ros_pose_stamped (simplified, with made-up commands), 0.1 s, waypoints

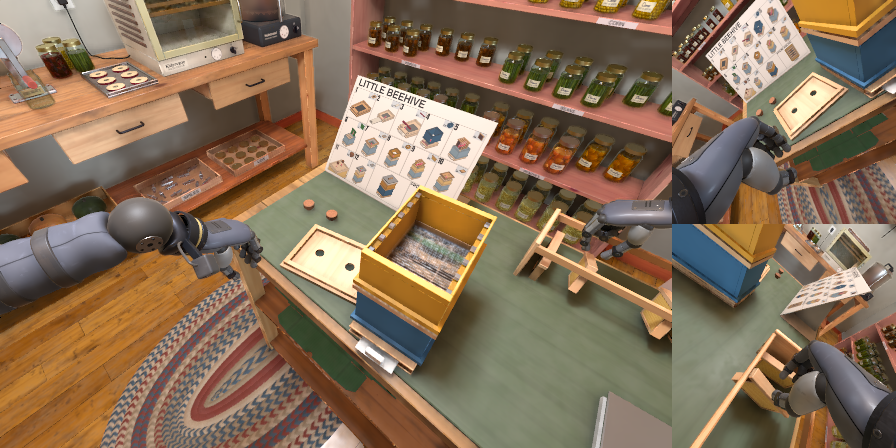R 463 -584 934, -3 1 -100, 72 70 -1, 9, tips 15 29 124, 15 63 125, 6 44 75, -10 40 66, -21 39 60. L 501 128 934, 0 0 -100, -71 71 0, 24, tips 15 -27 124, 21 -66 125, 4 -66 125, -12 -67 122, -28 -68 109. Base. Camera 130 -10 1422, 69 -8 -72, -12 -99 0
right_pose: {position: {x: 0.4629, y: -0.5836, z: 0.9341}, orientation: {x: -0.389, y: -0.921, z: 0.000, w: 0.015}}
right_gripper: {position: 0.0091}
right_thumb: {thumb_x: 0.0147, thumb_y: 0.0295, thumb_z: 0.1244}
right_index: {index_x: 0.0152, index_y: 0.0635, index_z: 0.1251}
right_middle: {middle_x: 0.0064, middle_y: 0.0437, middle_z: 0.0746}
right_ring: {ring_x: -0.0098, ring_y: 0.0398, ring_z: 0.0659}
right_little: {little_x: -0.0213, little_y: 0.0390, little_z: 0.0597}
left_pose: {position: {x: 0.5007, y: 0.1277, z: 0.9343}, orientation: {x: -0.383, y: 0.924, z: 0.000, w: 0.001}}
left_gripper: {position: 0.0236}
left_thumb: {thumb_x: 0.0147, thumb_y: -0.0273, thumb_z: 0.1244}
left_index: {index_x: 0.0212, index_y: -0.0659, index_z: 0.1251}
left_middle: {middle_x: 0.0036, middle_y: -0.0659, middle_z: 0.1250}
left_ring: {ring_x: -0.0124, ring_y: -0.0669, ring_z: 0.1217}
left_little: {little_x: -0.0280, little_y: -0.0683, little_z: 0.1092}
base: {forward: 0.0000, left: 0.0000, turn_left: 0.000}

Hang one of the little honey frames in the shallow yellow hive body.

right_pose: {position: {x: 0.4663, y: -0.5999, z: 0.9159}, orientation: {x: -0.417, y: -0.909, z: 0.001, w: 0.005}}
right_gripper: {position: 0.0089}
right_index: {index_x: 0.0150, index_y: 0.0640, index_z: 0.1252}
right_middle: {middle_x: 0.0063, middle_y: 0.0433, middle_z: 0.0748}
right_ring: {ring_x: -0.0097, ring_y: 0.0399, ring_z: 0.0663}
right_little: {little_x: -0.0210, little_y: 0.0390, little_z: 0.0598}
left_pose: {position: {x: 0.5007, y: 0.1282, z: 0.9342}, orientation: {x: -0.382, y: 0.924, z: -0.004, w: 0.006}}
left_gripper: {position: 0.0232}
left_thumb: {thumb_x: 0.0147, thumb_y: -0.0276, thumb_z: 0.1244}
left_ring: {ring_x: -0.0124, ring_y: -0.0666, ring_z: 0.1217}
left_little: {little_x: -0.0279, little_y: -0.0678, little_z: 0.1092}
